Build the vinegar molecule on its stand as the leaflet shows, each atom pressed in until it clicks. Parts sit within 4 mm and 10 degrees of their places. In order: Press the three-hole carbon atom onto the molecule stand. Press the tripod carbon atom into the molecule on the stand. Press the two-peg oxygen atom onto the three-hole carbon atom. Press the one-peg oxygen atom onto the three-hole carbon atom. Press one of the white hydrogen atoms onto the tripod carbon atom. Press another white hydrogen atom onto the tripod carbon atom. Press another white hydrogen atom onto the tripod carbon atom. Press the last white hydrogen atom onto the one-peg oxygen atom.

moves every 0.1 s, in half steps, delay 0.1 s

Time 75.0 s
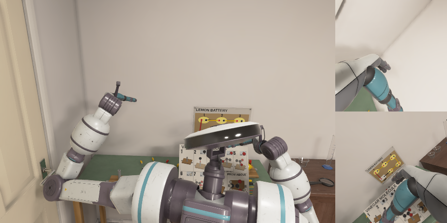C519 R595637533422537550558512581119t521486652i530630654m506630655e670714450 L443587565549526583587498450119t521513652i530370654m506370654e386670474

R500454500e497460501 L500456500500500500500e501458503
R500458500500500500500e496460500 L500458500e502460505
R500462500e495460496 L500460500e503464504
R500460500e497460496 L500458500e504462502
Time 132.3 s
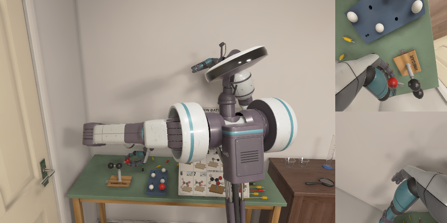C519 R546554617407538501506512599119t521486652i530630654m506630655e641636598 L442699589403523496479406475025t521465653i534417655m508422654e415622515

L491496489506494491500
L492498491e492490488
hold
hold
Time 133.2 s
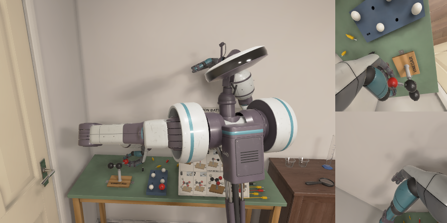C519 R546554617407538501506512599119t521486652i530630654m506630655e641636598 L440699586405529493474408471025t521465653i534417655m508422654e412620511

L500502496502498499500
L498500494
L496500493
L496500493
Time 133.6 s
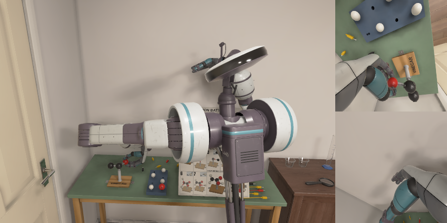C519 R546554617407538501506512599119t521486652i530630654m506630655e641636598 L440700585405530493474408470025t521465653i534417655m508422654e412620510

L496500493
L497500495
Lt504469490i497520494m501513495
Lt503476493i497517495m501509496
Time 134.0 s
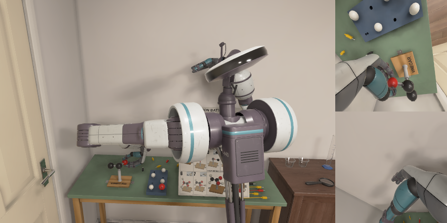C519 R546554617407538501506512599119t521486652i530630654m506630655e641636598 L439699584405530493474408470025t521465653i534417655m508422654e411620508

Lt503477493i497516495
hold
Lm500509497
hold
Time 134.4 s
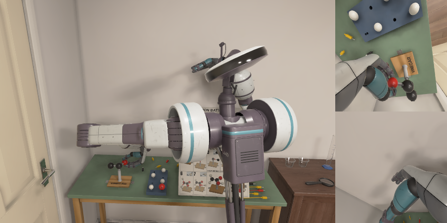C519 R546554617407538501506512599119t521486652i530630654m506630655e641636598 L439699584405530493474408470025t521465653i534417655m509421654e411620508

hold
L499500498
L495500496
L490502492
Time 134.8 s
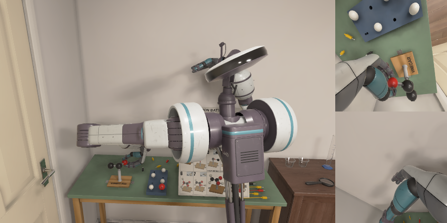C519 R546554617407538501506512599119t521486652i530630654m506630655e641636598 L438699584405530493474408470025t521465653i534417655m509421654e411620508

L488502489
L484504486t503473492i497518495m500511496
L481504486t504470490i497520494m500513495
Lt505467489i497522493m500515494
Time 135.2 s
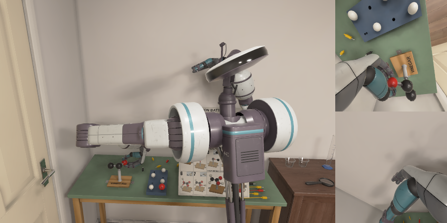C519 R547554617407538501506512599119t521486652i530630654m506630655e642636598 L438699583405530493473408470025t520464653i533417655m509421654e410620506

L485504491t505466488i498519495m499516493
L492502495
L498502501
L500502504
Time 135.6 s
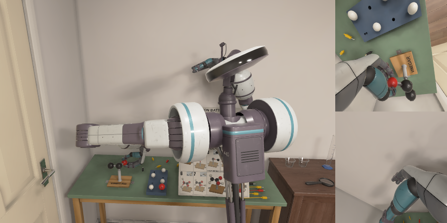C519 R547554617407538501506512599119t521486652i530630654m506630655e641636598 L438699583405530493474409470025t520464653i534416655m508421654e411620507

L503502505
hold
hold
hold
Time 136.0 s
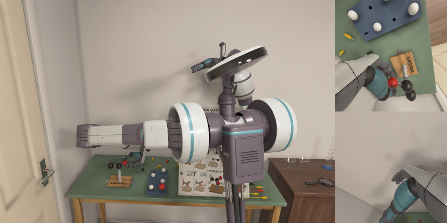C519 R546554617407538501506512599119t521486652i530630654m506630655e641636598 L438699583405530492474408470025t521465653i534417655m508422654e411621508

L502500503
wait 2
L502500503t502482495i499509498m500507497
L501500502t499500500i500501500m500501500
L500502500t500501500i500499500m500499500
hold
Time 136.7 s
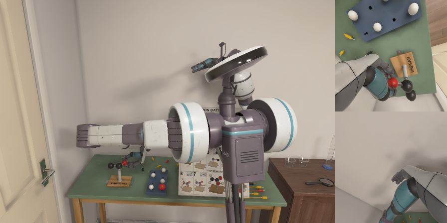C519 R546554617407538501506512599119t521486652i530630654m506630655e641636598 L438699584405530493474408470026t521466653i534417655m508422654e411621508

Lt500499500i500499500m500499500
Lt500500499i500499500m500498500
Lt500504500i499495500m500494500
Lt500506500i499493500m500490500
Lt501506500i500496500m501492500
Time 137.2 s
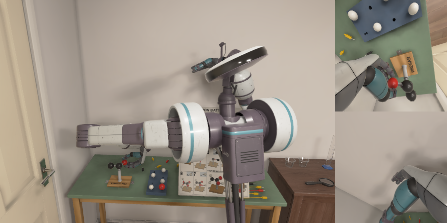C519 R546554617407538501506512599119t521486652i530630654m506630655e641636598 L438700584405530493474408470032t521469653i534414655m508419654e411621507

Lt501502500
Li500502500m501499500
L504498502t500502500i500499499m500497500
L509496503
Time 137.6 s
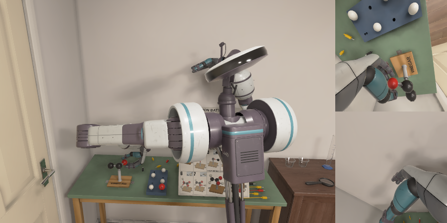C519 R546554617407538501506512599119t521486652i530630654m506630655e641636598 L438700584405530493474408470043t521474653i534410655m509411654e411621507

L520494506
L529494508e509498521
L534492509499504498500e511496524
L535490511498506497500
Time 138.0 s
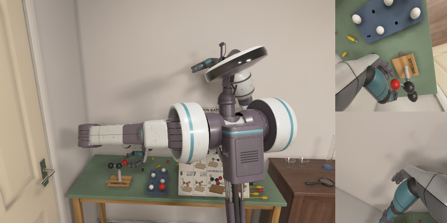C519 R546554617407538501506512599119t521486652i530630654m506630655e641635598 L442699585405530493474408470047t521476653i534409654m509408654e413621510

L538490507494510494500
L533490503493514493500
L517494501496512493500
hold
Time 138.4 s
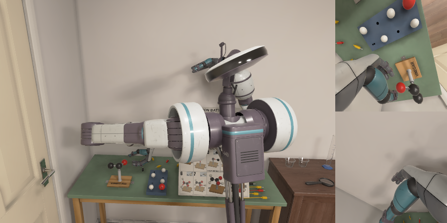C519 R546554617407538501506512599119t521486652i530630654m506630655e641635598 L450696586406533499468408475047t521476653i534409654m509408654e414620514

hold
L500500500
L503500501497502499500
L514496496494512494500
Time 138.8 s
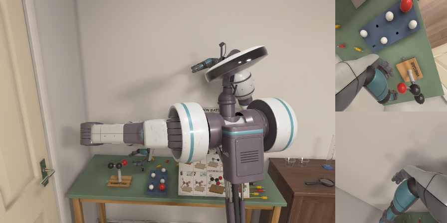C519 R546554617407538501506512599119t521486652i530630654m506630655e641636598 L451696586406535501466409477047t521476653i534409654m509408654e414620513

L523492492490524488500
L525490487487530484500
L525490484486530483500
L524490482486530483500e486480478
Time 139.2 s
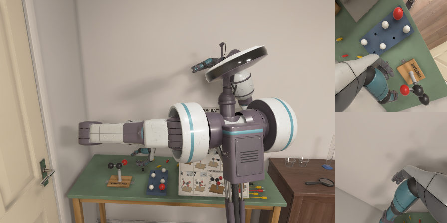C519 R546554617407538501506512599119t521486652i530630654m506630655e641636598 L455695585410542513457410489047t521476653i534409654m509408654e412618510

L524490482486530485500e486478478
L523492480486530485500
L520490480486530483500
L521492477486530483500
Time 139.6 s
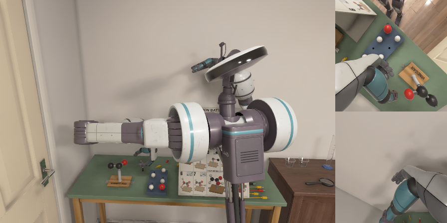C519 R546554617407538501506512599119t521486652i530630654m506630655e641635598 L461694582420554527447416510047t521476653i534409654m509408654e409614505

L519492478485530484500
L519492478485530484500
L518492479487530484500
L519494478487530484500
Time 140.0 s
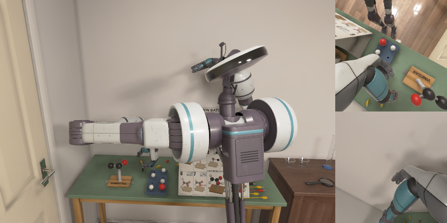C519 R546554617407538501506512599119t521486652i530630654m506630655e641636598 L466692577435566538442425532047t521476653i534409654m509408654e406612499

L518494476485530484500e493484481
L516494478485530484500
L518496479485530484500
L518498479485530484500
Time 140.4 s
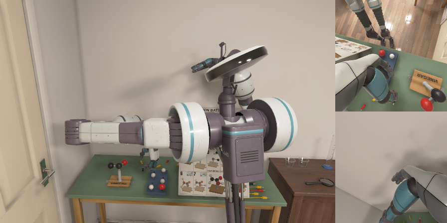C519 R546554617407538501506512599119t521486652i530630654m506630655e641636598 L472691571456578544444438555047t521476653i534409654m509408654e404609493

L518496479486530483500
L518496479487530484500
L518498479486530485500
L518498479485530484500
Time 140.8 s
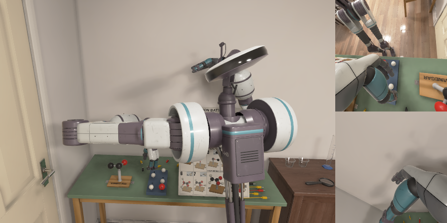C519 R546554617407538501506512599119t521486652i530630654m506630655e641636598 L476691567474586544451449571047t521476653i534409654m509408654e403608491

L516500480485530484500
L516500480486530483500
L518502479486532483500e500496504
L518502479486532485500
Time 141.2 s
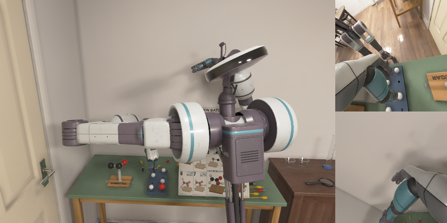C519 R546554617407538501506512599119t521486652i530630654m506630655e641636598 L481691562494592538464463586047t521476653i534409654m509408654e403609490

L517504482486530485500
L517506482486530485500
L517508482486530485500
L517508482485530484500
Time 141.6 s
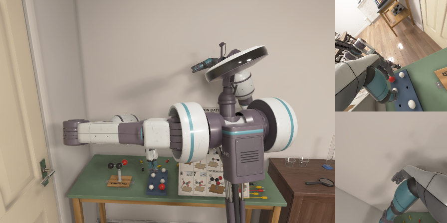C519 R546554617407538501506512599119t521486652i530630654m506630655e641636598 L485692558513595527482475595047t521476653i534409654m509408654e404609492

L515512483485530484500
L515516483487530484500
L516518485487530484500
L514520489486530485500
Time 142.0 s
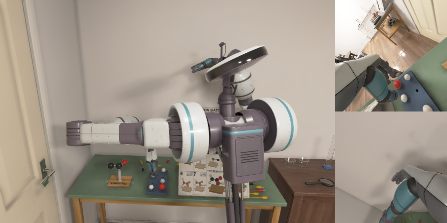C519 R546554617407538501506512599119t521486652i530630654m506630655e641635598 L489694553529595512503487599047t521476653i534409654m509408654e405612496

L511524491486530485500
L510528494487528484500e514516534
L509532496490524488500
L508530497493518493500
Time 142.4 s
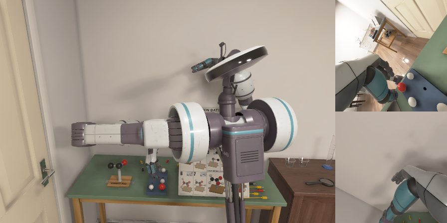C519 R546554617407538501506512599119t521486652i530630654m506630655e641635598 L492699550541591494524495597047t521476653i534409654m509408654e408616503

L508528497495512496500
L506522498498506497500
L503516498
L500508500
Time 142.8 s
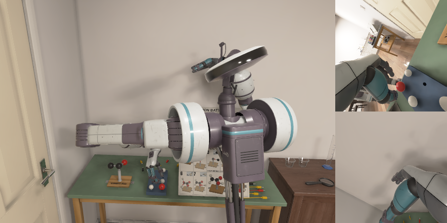C519 R546554617407538501506512599119t521486652i530630654m506630655e641635598 L494705549544589486533498594047t521476653i534409654m509408654e411620507

hold
hold
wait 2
L502504499
L503508498500498500500
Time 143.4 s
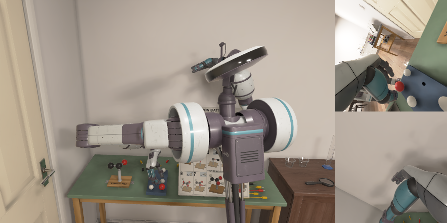C519 R546554617407538501506512599119t521486652i530630654m506630655e641636598 L494706549544589486533498594047t521476653i534409654m509408654e411620507

L505516497501498497500
L506520498501498497500
L506522498501496497500
L508522497
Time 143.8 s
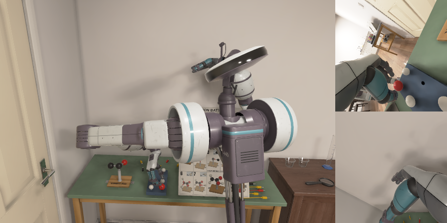C519 R546554617407538501506512599119t521486652i530630654m506630655e641636598 L495709549545588487532497595047t521476653i534409654m509408654e411622507

L505522497
L505520497
L506520498
L504520500
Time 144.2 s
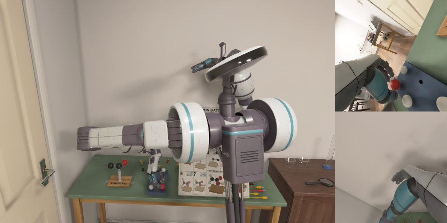C519 R546554617407538501506512599119t521486652i530630654m506630655e641635598 L497714548546588488531497595047t521476653i534409654m509408654e412624507

L502514499
L502508499
hold
hold
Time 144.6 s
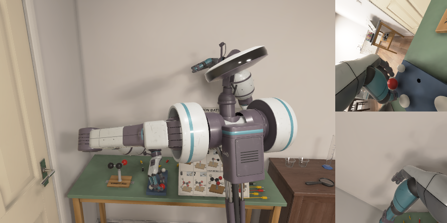C519 R546554617407538501506512599119t521486652i530630654m506630655e641635598 L497717548546588488531497595047t521476653i534409654m509408654e413626508

Lt500497500i500501500m500502500
Lt500494500i500504500m500505500
hold
Lt500495500i500504500m500505500
Lt500496500i500504500m500505500
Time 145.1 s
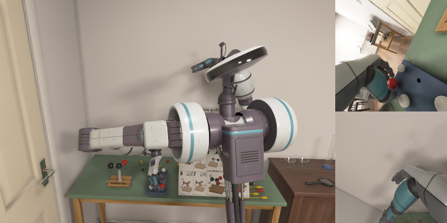C519 R546554617407538501506512599119t521486652i530630654m506630655e641636598 L497717548546588488531497595039t521471653i534412654m509412654e413626508

Lt500496500i500504500m500505500
Lt500496500i500504500m500505500
Lt500501500i500504500m500501500
Lt500499500i500499501
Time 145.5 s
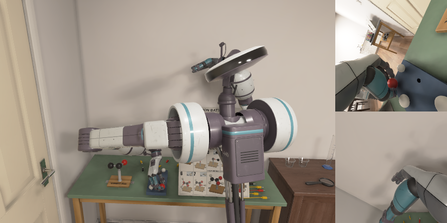C519 R546554617407538501506512599119t521486652i530630654m506630655e641636598 L497717548546588488531497595030t522468654i534416654m509417655e413626508

Lt500495499i499500500m500502499
Lt500493499
Li499502499m500503499
Li500503499m500504499
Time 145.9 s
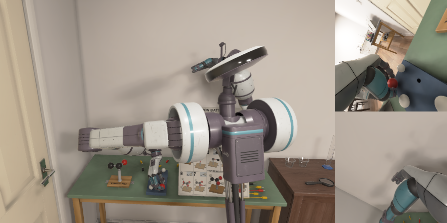C519 R546554617407538501506512599119t521486652i530630654m506630655e641636598 L497717548546588488531497595030t522467653i533416655m509417655e413626508

hold
hold
L500496500t501486497i499506499m500507498
L500490500t502475493i499511498m499512496
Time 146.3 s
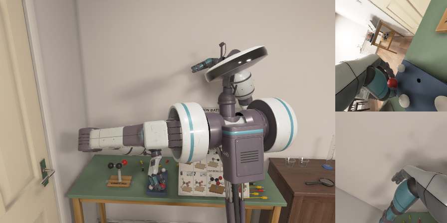C519 R546554617407538501506512599119t521486652i530630654m506630655e641636598 L497717548546588488531497595029t521467654i534417654m509418654e413626508

L500480500t503465487i498516495m499517493
L500474500502498499500e492482495
L496470498505494497500t503466487i497517495m499518493
L493468497508490495500
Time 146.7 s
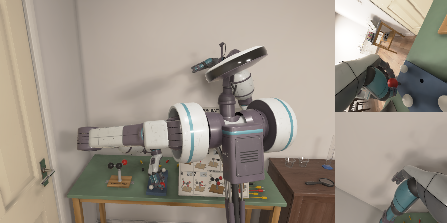C519 R546554617407538501506512599119t521486652i530630654m506630655e641636598 L497714548546588489530496595026t522464653i534417654m509419654e412624507

L488468493515486490500
L485472491520482487500
L479476490521478484500
L475480490522474483500
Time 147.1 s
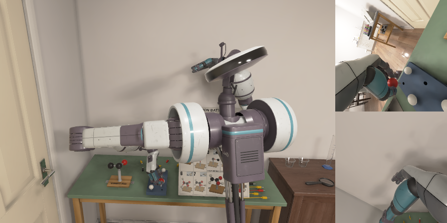C519 R546554617407538501506512599119t521486652i530630654m506630655e641636598 L496707547552585503520484597026t522464653i533417655m508419654e406619495

L471484488525474484500
L468486487525474484500
L466488488524474482500
L464492488524474482500
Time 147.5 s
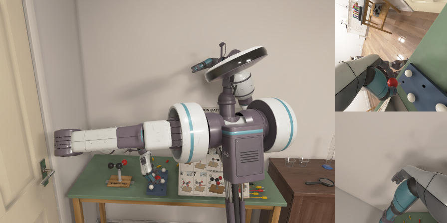C519 R546554617407538501506512599119t521486652i530630654m506630655e641636598 L490703546559576528499466594026t522464653i533417655m508419654e400613472

L464494488525476484500
L466496488525476484500
L466498488525474484500t501467487m500517493
L465500489525474484500
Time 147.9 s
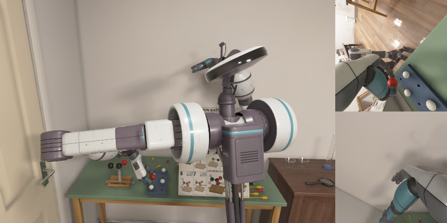C519 R546554617407538501506512599119t521486652i530630654m506630655e641636598 L483700545560561552477452584026t522464653i533417655m508419654e399605451

L465502489525474484500
L466504491527474483500
L466504491527474483500
L466504491525474484500
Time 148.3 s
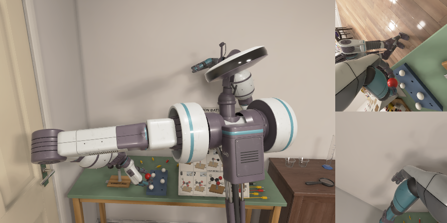C519 R546554617407538501506512599119t521486652i530630654m506630655e641636598 L474700545553539575452441565026t522464653i533417654m508419654e402597433

L467504493525476484500
L465506494525476484500
L465506494525474484500
L466508496525472484500
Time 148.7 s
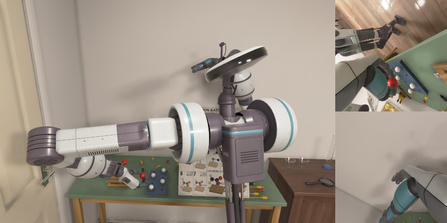C519 R546554617407538501506512599119t521486652i530630654m506630655e641636598 L467699544544521587437438546026t522464653i533417654m508419654e403594428

L467508497525474484500
L467508497526474485500
L468508499526474485500
L468508502525474484500
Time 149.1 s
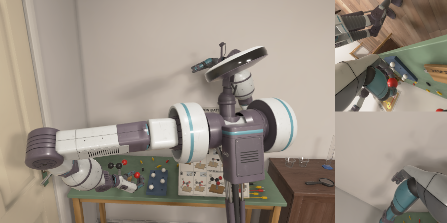C519 R546554617407538501506512599119t521486652i530630654m506630655e641636598 L459700544525497597421441518026t522464653i533417654m508419654e403596427

L468508502525474484500
L466508503526472485500
L468508506525472484500
L471510507525472484500
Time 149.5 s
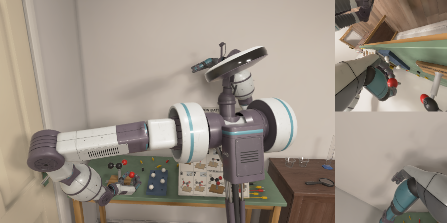C519 R546554617407538501506512599119t521486652i530630654m506630655e641636598 L452700544507480598414449496026t522464653i533417654m508419654e402600432

L470510510525472484500t500467488
L473508513526474485500
L476508518525476487500
L480508520520478487500
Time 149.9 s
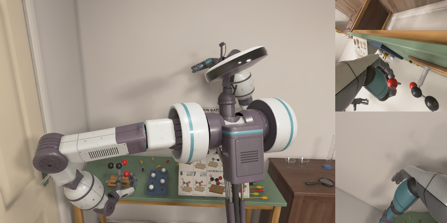C519 R546554617407538501506512599119t521486652i530630654m506630655e641635598 L444701547486463592412462471026t521464653i533418654m508419654e401609443

L484504522517482489500
L489504519512488492500
L493502514
L494502509502496499500
